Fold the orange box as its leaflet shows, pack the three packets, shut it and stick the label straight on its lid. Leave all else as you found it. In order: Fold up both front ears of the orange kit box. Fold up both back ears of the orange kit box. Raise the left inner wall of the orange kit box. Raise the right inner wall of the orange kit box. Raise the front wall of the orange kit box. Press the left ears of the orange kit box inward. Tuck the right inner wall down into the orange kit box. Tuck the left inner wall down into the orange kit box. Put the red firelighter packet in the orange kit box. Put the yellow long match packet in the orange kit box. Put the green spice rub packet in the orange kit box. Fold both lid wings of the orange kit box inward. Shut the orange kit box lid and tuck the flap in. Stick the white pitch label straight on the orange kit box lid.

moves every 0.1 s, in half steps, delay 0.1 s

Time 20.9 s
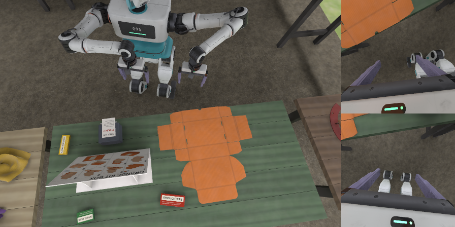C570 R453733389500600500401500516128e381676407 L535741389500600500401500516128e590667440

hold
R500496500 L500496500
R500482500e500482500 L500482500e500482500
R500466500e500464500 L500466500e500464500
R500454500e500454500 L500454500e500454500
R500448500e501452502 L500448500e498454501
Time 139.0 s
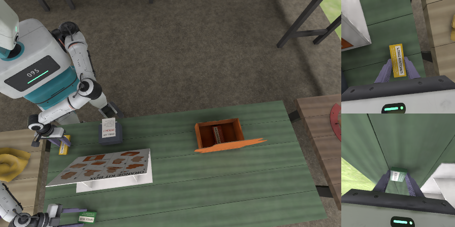C570 R393765202564577494508501600054e303697263 L347767296501598479400500497044e411683346

R500500500500500500494
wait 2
R492472499 L500472500
R480444498 L503440500
R456422497501502502500 L508420504
R436418501 L514414507
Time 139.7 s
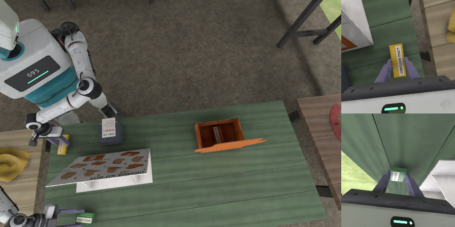C570 R391760202564577494508501600052e299694261 L347760296501598479400500497044e412680346

R420426509505506503500 L527416511503494500500
R411438521505510506500 L544424516503488500500
R411442527506512508500 L558432520502482499500
R410446533506512508500 L566440521502480499500
R416456549508518509500 L573454523501478502500
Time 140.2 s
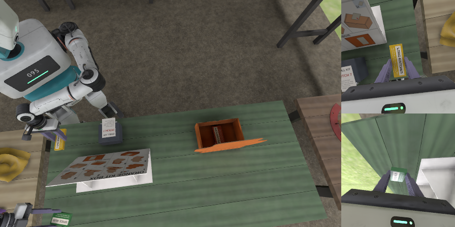C570 R370741206560580492516499599052e273683261 L357739300502598479401500489044e421668350

R421466568509522514500 L579468526501476502500
R427470578510524515500 L585482528502476499500
R434476583510526515500 L590494530500474497500
R451482592508530516500 L591500531500474497500
R470486602508532516500 L591500531502476499500
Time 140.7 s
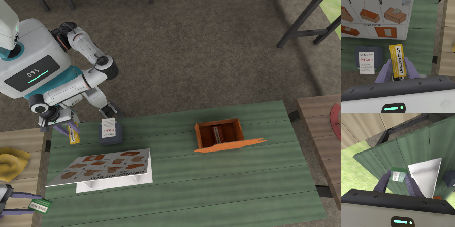C570 R349731224548587486537495593052e251676270 L379731307506598481406500467044e436664363

R481488606508532516500 L592498530500476500500
R488490608508530516500e509490492 L591498529500474500500
R507492606506528513500e535490476 L590500530502474499500
R529494604503526513500e563492461 L591500531502474499500
R537496604502524512500 L591498531499476498500
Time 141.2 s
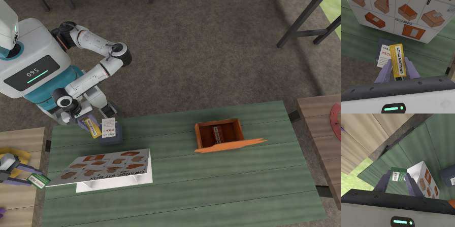C570 R345728252530593479562497578052e250673270 L404731315511598483416500445044e449664380

R535494596502522509500 L584498529499478498500
R520496559502514506500 L551500518500486500500
L517500504502494499500
R500502500
hold
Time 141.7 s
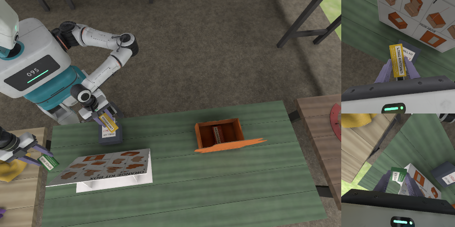C570 R352727271520595476574501568052e268672262 L421731320514598485426500433044e454664392

hold
hold
R501500502
hold
R501500502
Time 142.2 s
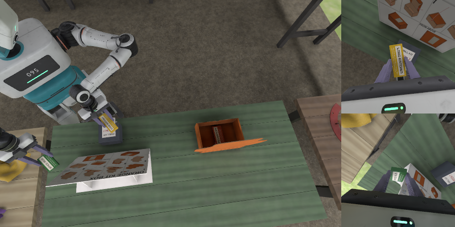C570 R352727271520595477574501568052e268673262 L420731320514598485426500433044e454664392

hold
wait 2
B498500505
B493500513
B488500523
R500498503 L500498503 B484500533
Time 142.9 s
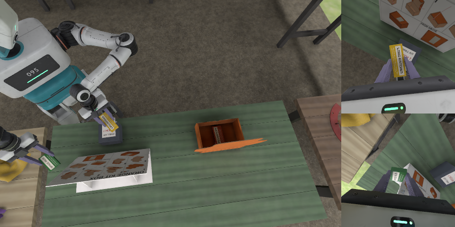C570 R353727272521595477572501569052e269673262 L421731322514598485427500431044e453664395

B480499541
R501500502 L501500502 B475499549
B472498557
L500498503 B469498563
B466498568
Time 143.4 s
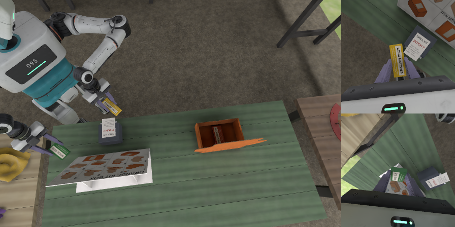C570 R363727286524595481560501580052e282673262 L421731347517598488440500420044e441664424

R500500500 B463498573
R501498502 B462497577
L498500501 B461497580
B460497581
B460497580
